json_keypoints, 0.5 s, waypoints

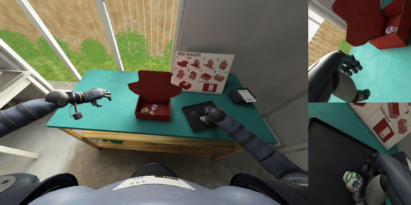R 467 -357 821, -6 -22 -97, 97 -25 -1, 31, tips 16 15 107, 16 79 108, 6 44 74, -10 40 66, -21 39 59. L 502 299 955, 31 -3 -95, -61 76 -22, 47, tips 15 -16 125, 21 -78 125, 4 -78 126, -13 -78 121, -27 -80 109. Base. Head 0 53. Camera 125 0 1448, 61 0 -80, 0 -100 0
{"right": {"points": [474.2, -330.7, 937.6, 441.9, -350.4, 820.9, 491.2, -363.0, 820.5], "thumb": [15.6, 15.2, 107.3], "index": [15.8, 78.5, 107.7], "middle": [6.3, 43.7, 74.1], "ring": [-9.5, 40.2, 66.2], "little": [-21.0, 39.0, 59.5]}, "left": {"points": [465.0, 302.5, 1068.9, 481.9, 324.0, 947.4, 522.5, 273.1, 962.4], "thumb": [14.8, -15.7, 124.7], "index": [20.6, -77.7, 125.2], "middle": [4.3, -77.5, 125.6], "ring": [-12.7, -78.0, 121.5], "little": [-27.2, -80.0, 109.2]}, "base": [0.0, 0.0, 0.000], "head": [0.000, 0.921]}

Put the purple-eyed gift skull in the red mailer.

{"right": {"points": [473.7, -330.3, 914.9, 446.5, -351.0, 798.1, 486.8, -360.6, 797.7], "thumb": [16.3, 21.5, 106.7], "index": [16.6, 69.5, 107.5], "middle": [6.3, 43.7, 73.3], "ring": [-9.6, 40.4, 65.5], "little": [-20.8, 38.9, 59.4]}, "left": {"points": [464.6, 301.7, 1068.9, 482.0, 324.0, 947.5, 522.2, 272.4, 962.4], "thumb": [14.9, -15.5, 124.7], "index": [20.6, -77.8, 125.2], "middle": [4.3, -77.6, 125.5], "ring": [-12.7, -78.2, 121.5], "little": [-27.2, -80.2, 109.1]}}
